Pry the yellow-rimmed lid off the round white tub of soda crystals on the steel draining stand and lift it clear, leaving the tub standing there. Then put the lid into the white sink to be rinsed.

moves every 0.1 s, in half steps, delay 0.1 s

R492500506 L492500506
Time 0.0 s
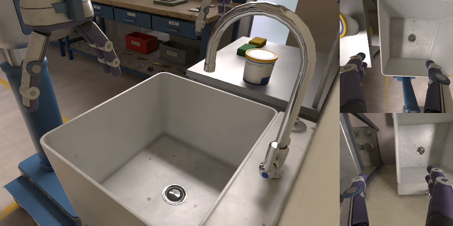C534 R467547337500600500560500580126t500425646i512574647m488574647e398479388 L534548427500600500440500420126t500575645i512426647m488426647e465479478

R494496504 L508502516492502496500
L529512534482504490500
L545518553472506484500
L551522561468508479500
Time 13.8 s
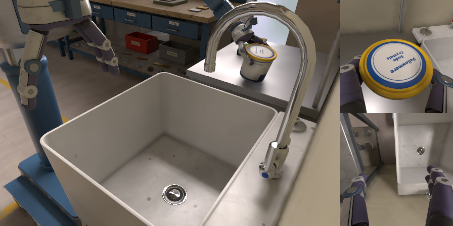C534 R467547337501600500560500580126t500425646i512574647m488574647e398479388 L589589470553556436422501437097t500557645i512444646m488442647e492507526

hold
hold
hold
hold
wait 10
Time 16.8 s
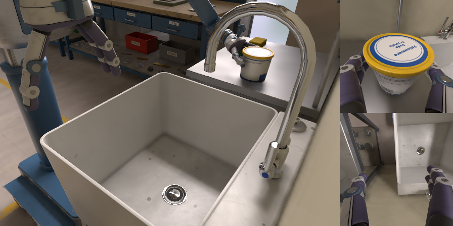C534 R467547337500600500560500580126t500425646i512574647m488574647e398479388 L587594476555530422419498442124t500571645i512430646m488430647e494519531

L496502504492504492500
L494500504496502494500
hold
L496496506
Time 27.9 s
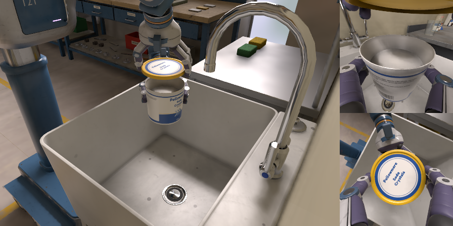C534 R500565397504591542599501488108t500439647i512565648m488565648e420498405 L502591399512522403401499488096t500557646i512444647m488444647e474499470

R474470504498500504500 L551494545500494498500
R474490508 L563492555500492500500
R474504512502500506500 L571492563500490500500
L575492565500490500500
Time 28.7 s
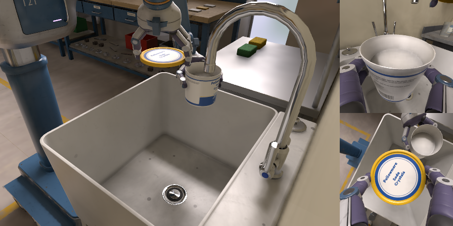C534 R500559395504592540599501488108t500439647i512565648m488565648e418495405 L532590422523522405403499476096t500557646i512444647m488444647e490502501

L577490567500490500500
L575490565502490500500
L575490565502488500500
L575488565500488500500
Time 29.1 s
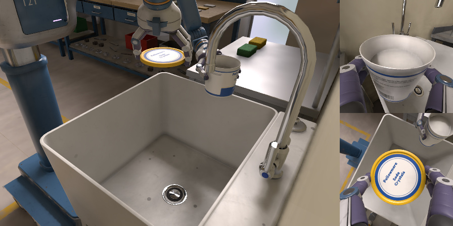C534 R500559396504592540599501488108t500439647i512565648m488565648e418495405 L550590436530522407405500469096t500557646i512444647m488444647e492506515

L575488567500488498500
L575490569502488498500
L575492569502490500500
L573490567500490500500
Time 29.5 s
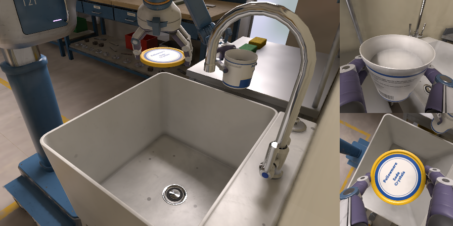C534 R500559396504592540599501488108t500439647i512565648m488565648e418495405 L567589450537522410407500462096t500557646i512444647m488444647e494511522

L571494565500488500500
L567500561500488498500
L555506553500490498500
L537514539
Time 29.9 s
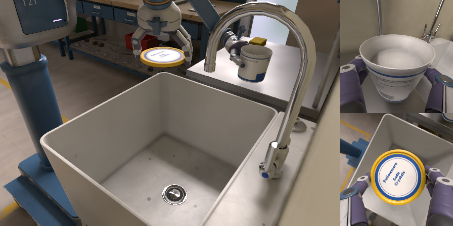C534 R500559396504592540599501488108t500439647i512565648m488565648e418495405 L584590463543522412410500456096t500557646i512444647m488444647e495520524

L520518526502494500500
L504516512
L494510506
L490500506500498498500
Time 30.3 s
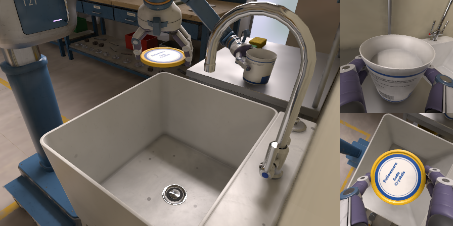C534 R500559396504592540599501488108t500439647i512565648m488565648e418495405 L589596467545523414411499454096t500557646i512444647m488444647e496529521

L490494506
hold
hold
R476510510
hold
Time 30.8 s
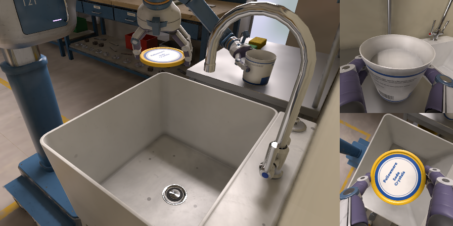C534 R500559396504592540599501488108t500439647i512565648m488565648e418495405 L589596467545522414411500453096t500557646i512444647m488444647e496530521

R474516510502502504500 L492496506t500480501i500516501m500516501
R470524508502506504500 Lt500499500i500500501m500500501
R468540505500510504500 L492494508t500502500i500498500m500498500
R470558502500512506500 Lt500504500i500496500m500496500
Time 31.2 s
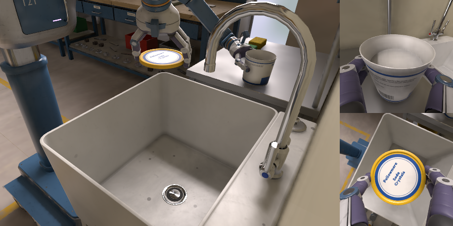C534 R499560395504592540599502486108t500439647i512565648m488565648e418494406 L589596467545522414412500453098t500558646i512443647m488443647e496530521

R474576500500512504500 Lt500511500i500491500m500490500
R476594498498512504500 L494496506t500516499i500483499m500483499
R476602502496512502500 Lt500513500i500487500m500487500
R476606504496512502500 Lt500506500
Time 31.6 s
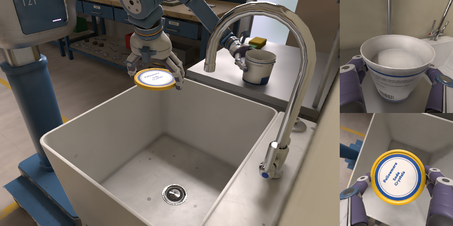C534 R495576394505592538597505476108t500439647i512565648m488565648e418494406 L589596467546522414412500453120t500569645i512432647m488432647e496530521

R476604506494512502500 L490494512
R476608508494512502500 L484492524i500501500m500501500
R476604510494512500500 L479486540
R474604512494512500500 L473480552
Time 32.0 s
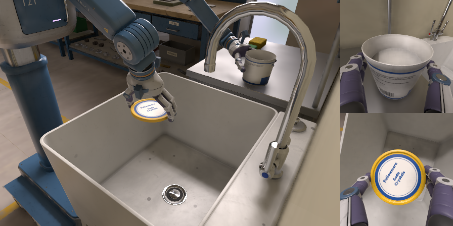C534 R491600393507594534594505467108t500439647i512565648m488565648e421501405 L588596469546522414412500453126t500575645i512426647m488426647e496529522

R474602512494512500500 L467476561
R474604510496512500500 L465472567
R476602510496510500500 L467470567
R474606510494510500500 L467468565
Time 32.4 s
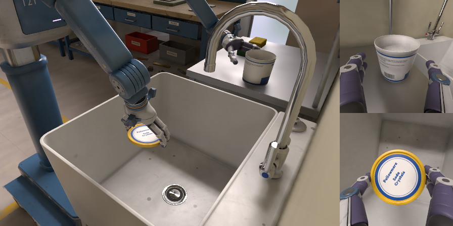C534 R486624394509595530591505458108t500439647i512565648m488565648e424511404 L582592480546522414412500453126t500575645i512426647m488426647e494522535

R474604510494510500500 L469470558
R472606510494510498500 L473472548
R470604510496510498500 L481478532
R470604510496510498500
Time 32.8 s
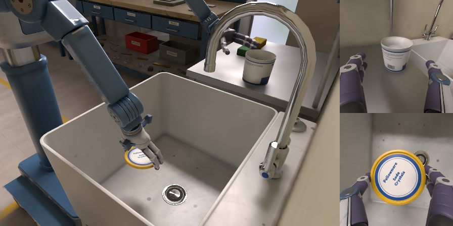C534 R482648395510596526587504451108t500439647i512565648m488565648e426527401 L576587491546522414412500453126t500575645i512426647m488426647e487518550

R474598510496510498500 L494492508
R476592512496506498500
R480578510496504498500 L494494508
R484558508
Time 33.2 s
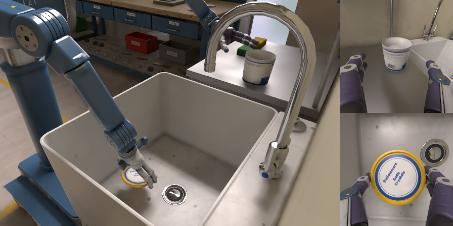C534 R477671396512597522584502446108t500439647i512565648m488565648e424546399 L576586492546522414412500453126t500575645i512426647m488426647e486518553

R486542508498502498500
R488528506
R492516506
R492502506
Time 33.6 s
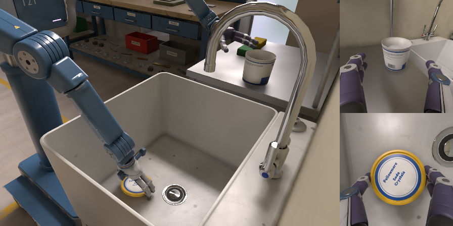C534 R475683396513597521583501444108t500439647i512565648m488565648e420559399 L576586492545522414412500453126t500575645i512426647m488426647e486518552

hold
hold
hold
hold
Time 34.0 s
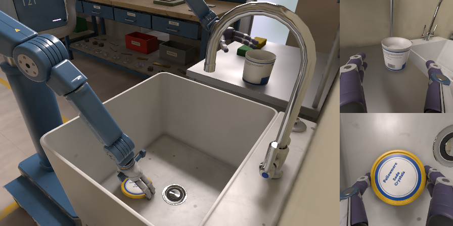C534 R476684396514597520583500444108t500439647i512565648m488565647e420560399 L576586492545522414412500453126t500575645i512426647m488426647e486518552

L496494506
hold
L496494506
hold
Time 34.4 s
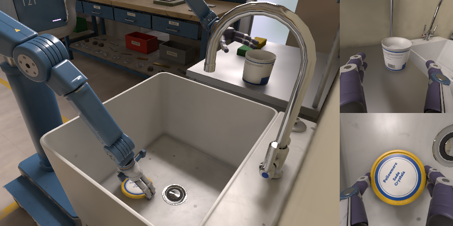C534 R476684396514597519583499444108t500439647i512565648m488565647e420560399 L576586492545522414412500453126t500575645i512426647m488426647e487518552

hold
R490496510504500500500t500528500i500478503m500478503
R490498510t500509501i500493502m500493502
Rt500499500i500501500m500501500
R486496512t500497500i500503500m500503500
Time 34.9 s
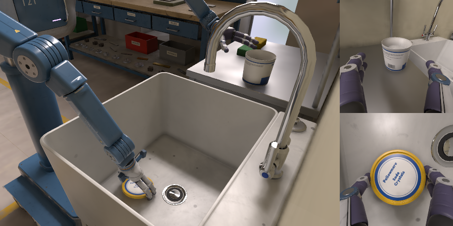C534 R477684396515597520583499444110t500438646i512566648m488565647e420560399 L576586492545522414411500453126t500575645i512426647m488426647e487518552

R484494512t500496500i500505500m500505500
R486488512t500488499i500506500m500507500
R490472510m500507499
R498448506t500493499i500502499
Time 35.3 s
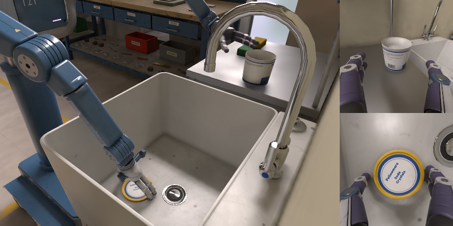C534 R475684396513597520583500444126t500429646i512572647m488573647e420560399 L576586492545522414411500453126t500575645i512426647m488426647e487518552

R504422504502496500500i500501499m500501500
R508406504504494500500m500499500
R512394502506494500500
R516390500506492500500
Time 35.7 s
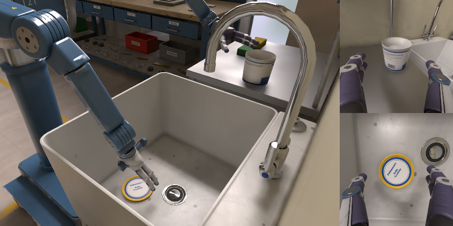C534 R478668396513597521584501446126t500425645i512574647m488574647e424544399 L576586492545522414411500453126t500575645i512426647m488426647e487518552

R518388500506490500500
R518390502506490500500
R518392502506490500500
R518392504508490500500
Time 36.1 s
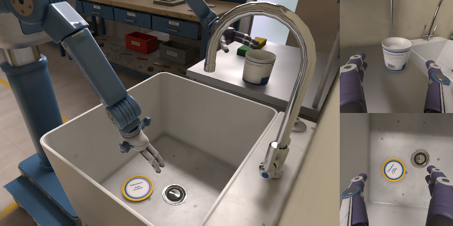C534 R482645395511596525587503451126t500425645i512574646m488574647e426525401 L576586492545522414411500453126t500575645i512426647m488426647e487518552

R518392502508488500500
R516392502506488500500
R516394502506488498500
R514396504506488498500
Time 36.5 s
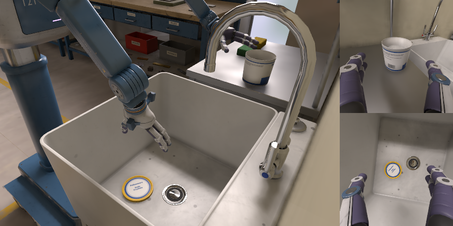C534 R487622394509595529591504459126t500425645i512574646m488574647e424511404 L576586492545522414411500453126t500575645i512426647m488426647e487518552

R512408504506490498500
R508430504506492500500
R504460504
hold
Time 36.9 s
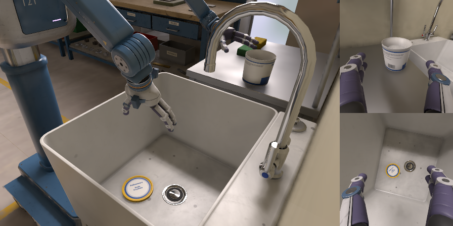C534 R490604394507594533593505465126t500425645i512574646m488574646e422502405 L576586492545522414411500453126t500575645i512426647m488426647e487518552

R496496506
hold
hold
hold
R498498506
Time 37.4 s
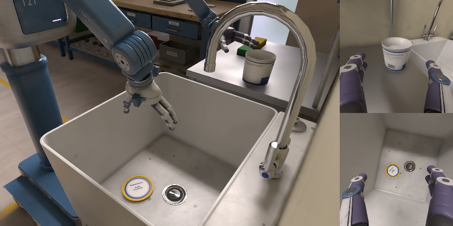C534 R490604394507594534593506465126t500425645i512574646m488574647e421502405 L576586492545522414411500453126t500575645i512426647m488426647e487518552

R498498504
hold
R496498506
hold
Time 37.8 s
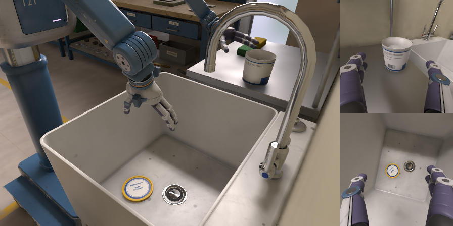C534 R490604393507594534593506465126t500425645i512574646m488574647e422502405 L576586492545522414411500453126t500575645i512426647m488426647e487518552

hold
hold
hold
hold
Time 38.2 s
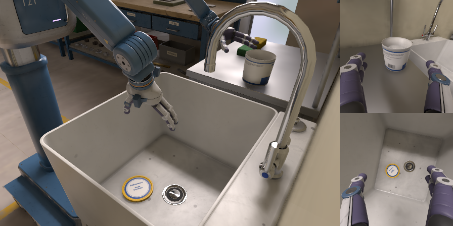C534 R491604393507594534593506465126t500425645i512574646m488574647e422503405 L576586492545522414411500453126t500575645i512426647m488426647e487518552

hold
hold
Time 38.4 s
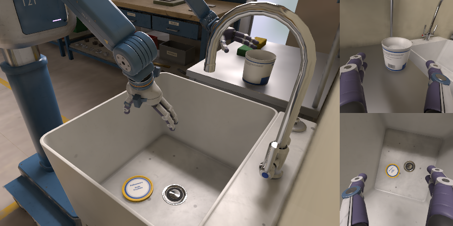C534 R491604393507594534593506465126t500425645i512574646m488574647e422503405 L576586492545522414411500453126t500575645i512426647m488426647e487518552

hold
hold
hold
hold
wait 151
done
